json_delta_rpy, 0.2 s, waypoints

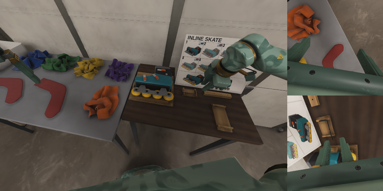R 439 -352 957, 25 -3 -97, -91 32 -25, 22. L 398 320 1108, 0 0 -100, -45 89 0, 110. Base. Camera 160 -12 1315, 60 -10 -80, -16 -99 0

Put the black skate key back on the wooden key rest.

{"done": true}
